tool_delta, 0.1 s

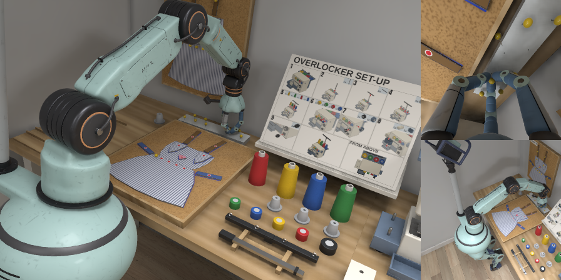R 131 647 1238, 2 100 4, 53 -4 85, 3, tips 0 -8 145, 9 6 145, -8 5 146. Base. Camera 668, 5 49 87, 100 -9 0

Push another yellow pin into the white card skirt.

R500500495500500500497t500507497i483492490m517494490 B500500500
